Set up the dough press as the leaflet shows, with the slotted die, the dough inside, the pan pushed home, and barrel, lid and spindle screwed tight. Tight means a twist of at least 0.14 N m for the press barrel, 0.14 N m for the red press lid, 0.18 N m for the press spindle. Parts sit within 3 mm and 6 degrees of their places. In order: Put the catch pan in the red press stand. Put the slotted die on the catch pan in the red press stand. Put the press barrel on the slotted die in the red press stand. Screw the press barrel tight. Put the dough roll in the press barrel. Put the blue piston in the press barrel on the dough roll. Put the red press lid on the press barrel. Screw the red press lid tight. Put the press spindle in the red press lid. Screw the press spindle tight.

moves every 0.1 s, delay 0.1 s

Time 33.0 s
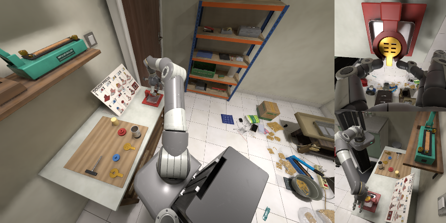C552 R473679447511599489532507594032t500471658i530616664m500526659r470620661e506580370

Ri500508493
Rm500501502r500505496
Rt500501500i500503497m500500502r500505496
Ri500505496m500499502
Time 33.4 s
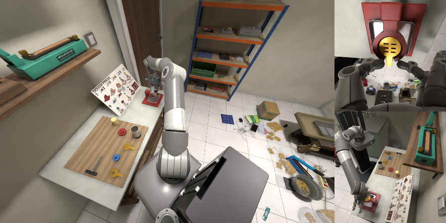C552 R473679447511599489532507594030t500474658i530621661m500527659r470621661e506580370

Rm500499502r500503497
Ri500503497m500498502
R500499499i500504496
R500491499m500498502
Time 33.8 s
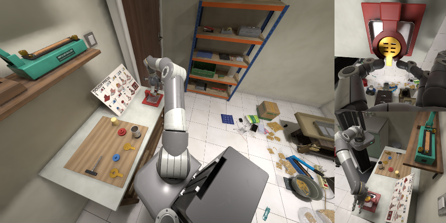C552 R473678447511599489532507594027t500474658i530621661m500524661r470624657e506580370

R500482499i500503497e501494498
R500479500m500499499
R500484500i500503497
R500491500i500503497
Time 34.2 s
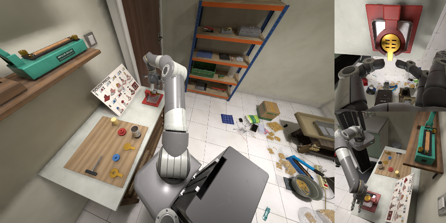C552 R473671447511599489532507594026t500474658i530620661m500523661r470625657e507577369

hold
Ri500503497
Ri500503497
Rt500500501i500503497
Rt500491509i500499500m500508507r500495504
